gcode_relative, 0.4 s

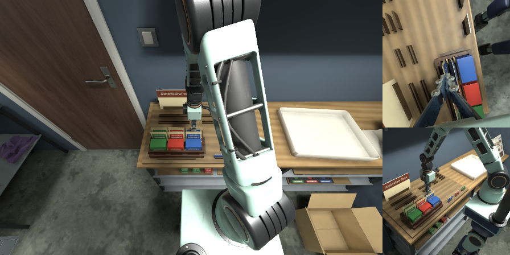R 438 121 943, 0 0 -100, -100 0 0, 0. Base. Head 0 55. Camera -8 135 1580, 57 0 -82, 0 -100 0

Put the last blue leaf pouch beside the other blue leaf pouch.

G91 G1 X-0.3 Y-0.1 Z-0.2 A0.0 B0.0 C0.0 S14.0
